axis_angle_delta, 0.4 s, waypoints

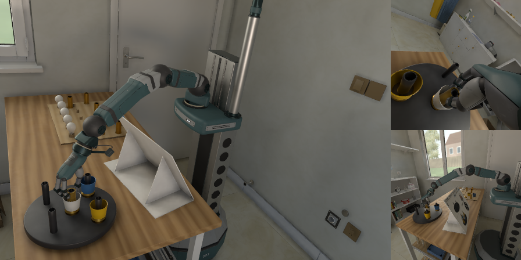R 746 359 111, 1 0 -100, 89 45 1, 19, tips 15 27 124, 22 62 126, 4 61 125. Base. Camera 869 1206 796, -51 -74 -44, -85 50 14

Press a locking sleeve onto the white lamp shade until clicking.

position: 0.0 0.0 -1.9; rotation: -0.44 0.90 0.01 0.4; gripper: 0.4; thumb: 0.5 4.2 -2.0; index: -0.2 -2.8 -1.3; middle: 0.1 -1.2 -0.5
base: 0.0 0.0 0.0
